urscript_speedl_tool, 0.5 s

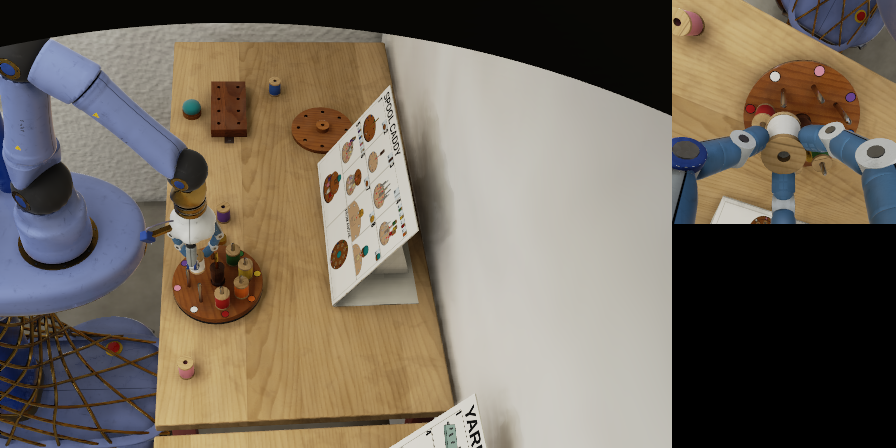R -180 1327 970, 1 100 1, -2 0 100, 26, tips 0 -21 146, 18 10 146, -19 10 146. Base. Camera 1512, 6 78 63, 100 -7 0

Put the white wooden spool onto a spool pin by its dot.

speedl(in_tool([-0.002, 0.000, 0.062, 0.00, 0.00, 0.00]), a=5)
rq_move(236)
set_thumb([0.000, 0.000, 0.000])
set_index([0.000, 0.000, 0.000])
set_middle([0.000, 0.000, 0.000])
set_base([0.000, 0.000, 0.000])
